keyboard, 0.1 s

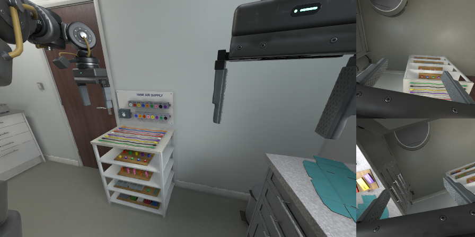R 116 54 147, 0 100 0, -92 0 38, 110. L -303 98 438, 0 100 0, -92 0 38, 110. Base. Head 22 20. Camera 462, 0 34 94, 100 0 0

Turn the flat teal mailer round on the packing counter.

B 13 0 0.0
